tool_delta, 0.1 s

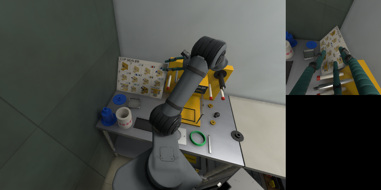R 160 500 693, -68 49 54, -8 -78 62, 52. Base. Head -31 48. Camera 858, 0 75 66, 100 0 0

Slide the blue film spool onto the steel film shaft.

R539479553520517459500 B500500500
